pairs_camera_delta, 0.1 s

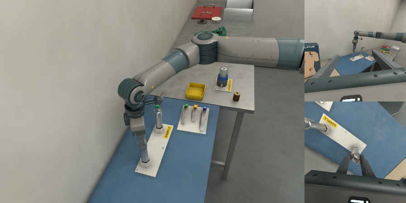R -42 163 848, 9 75 65, 13 64 -76, 37. L 197 351 283, -43 -51 75, 82 -56 8, 128. Base. Camera 835, -9 -75 -66

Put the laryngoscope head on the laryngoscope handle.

R: position x=+1 y=+7 z=+7 grip=-10 | L: position x=+0 y=+0 z=+0 rotation rx=+0.0 ry=-0.1 rz=+0.1 | base forward=+0 left=+0 turn_left=+0.0
